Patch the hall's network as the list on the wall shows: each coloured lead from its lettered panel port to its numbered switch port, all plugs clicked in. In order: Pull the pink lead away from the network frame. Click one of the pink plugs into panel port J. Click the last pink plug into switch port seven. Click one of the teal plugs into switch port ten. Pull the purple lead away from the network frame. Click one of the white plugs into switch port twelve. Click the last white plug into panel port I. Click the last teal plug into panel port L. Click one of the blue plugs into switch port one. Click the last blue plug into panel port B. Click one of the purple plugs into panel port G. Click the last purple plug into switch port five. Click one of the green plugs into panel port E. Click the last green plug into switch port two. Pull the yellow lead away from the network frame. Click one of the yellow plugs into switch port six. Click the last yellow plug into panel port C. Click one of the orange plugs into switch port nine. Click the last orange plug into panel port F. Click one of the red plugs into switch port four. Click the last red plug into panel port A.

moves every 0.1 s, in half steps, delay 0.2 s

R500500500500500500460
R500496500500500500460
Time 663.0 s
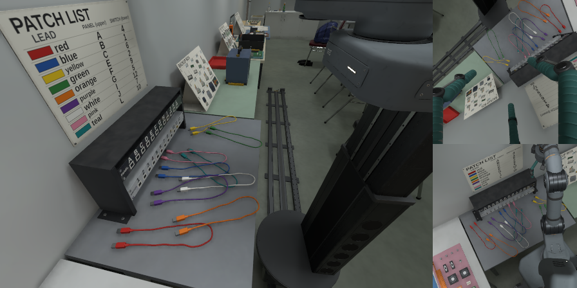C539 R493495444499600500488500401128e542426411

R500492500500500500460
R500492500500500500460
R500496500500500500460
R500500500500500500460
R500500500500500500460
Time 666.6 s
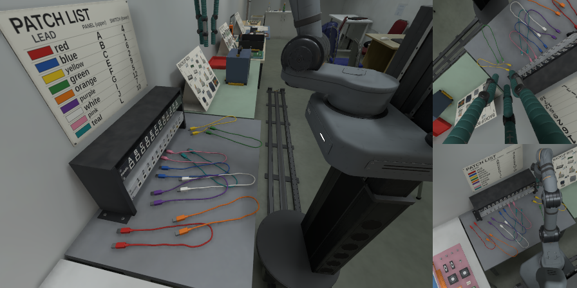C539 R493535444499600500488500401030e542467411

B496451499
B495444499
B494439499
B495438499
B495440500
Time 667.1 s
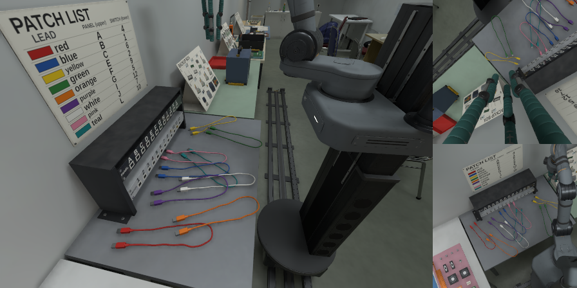C539 R499535472499600500488500401030e549467439

B495444500
B496453499
B497465499
B498477500
B499490501
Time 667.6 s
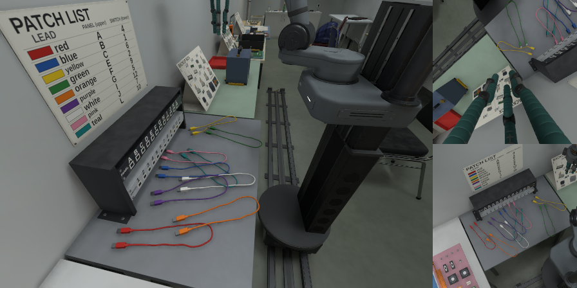C539 R505535498499600500488500401030e554467463

B500498504
B500501511
B500501520
B500500529
B500499538
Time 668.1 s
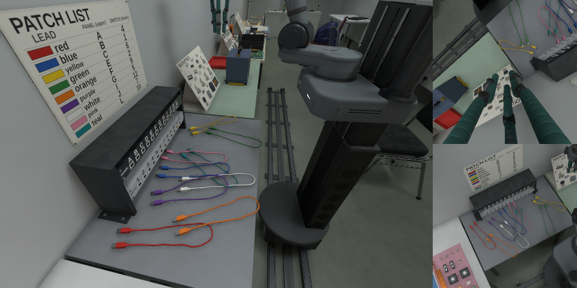C539 R504535497499600500491500400030e554467466

B500499546
B500500553
B500500559
B500500565
B500500570
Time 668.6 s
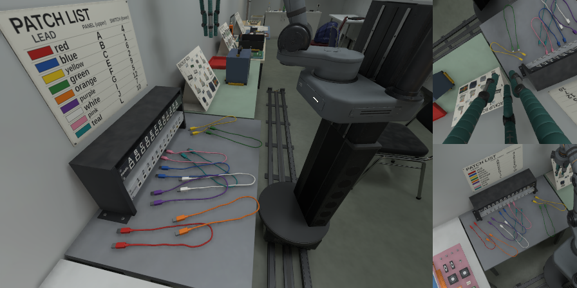C539 R494535476499600500509500400030e549467454

B500500575
B500500579
B500500581
B500500583
B500500582
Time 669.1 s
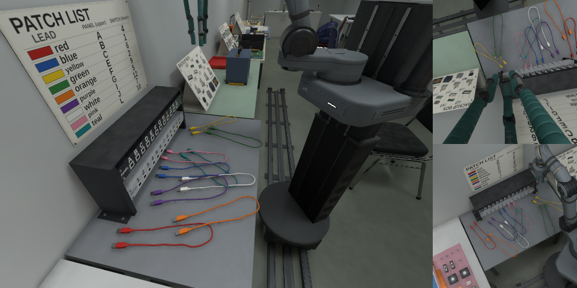C539 R486535438499600500536500407030e545467432

B500500582
B500500581
B500500579
B500500575
B500500570
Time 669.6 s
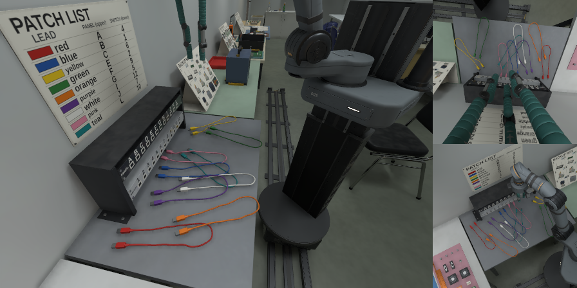C539 R490535396500600500563500422030e548467408

B500500565
B500500560
B500500554
B500500546
B500500538
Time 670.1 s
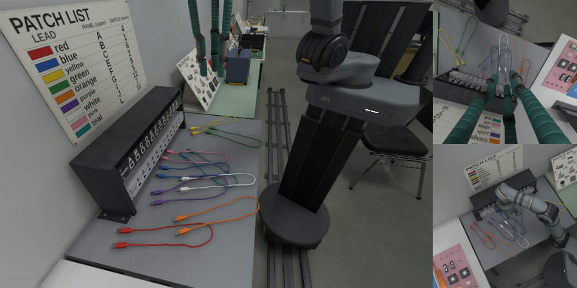C539 R501535368500600500578500438030e554467394

B500500530
B500500522
R500500500 B500500513
hold
hold
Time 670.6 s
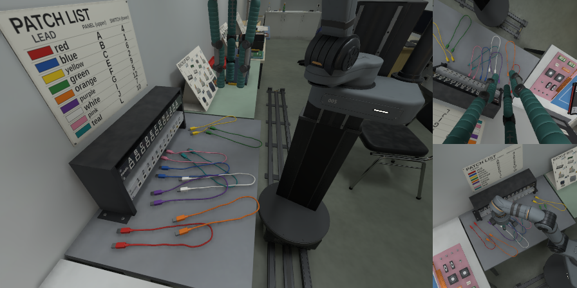C539 R509535354499600500585500448030e559467385

hold
R500502500
R498510501500500498500
R495524503499500496500
R493540504496502491500
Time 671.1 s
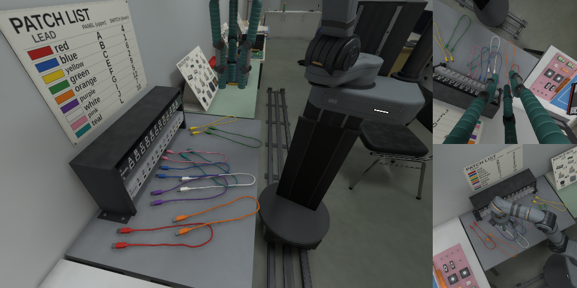C539 R509536354500600499585500448030e559468385

R492554506495504488500
R492568508491506485500e469512499
R492580508489510485500e466514498
R492588506487516484500e460518502
R492594506485524486500e457520506
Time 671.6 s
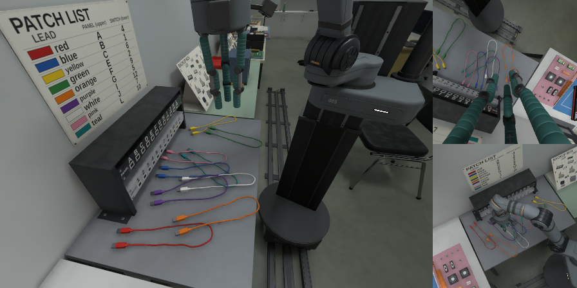C539 R507552355512599494582487444030e551470384

R491596504484532488500e459522506
R490598498488540491500
R490598489491550494500
R485594484495562497500
R480590481498572500500
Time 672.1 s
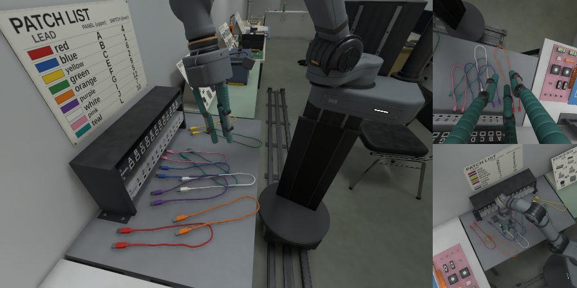C539 R504579355518596477558471424030e539477385

R478584480501580502500
R478578480505588503500
R477570486507592504500e509524463
R477560494509590504500e514524460
R481554503509590506500e516522461
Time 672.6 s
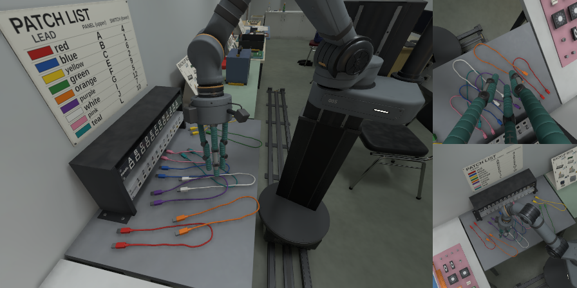C539 R499601351499596472490472405030e536485379

R482548516508590510500e519520464
R484544531507590514500e523522467
R486538546508590517500e524526469
R487532561507588520500e521526474
R487524569506582526500e519526480
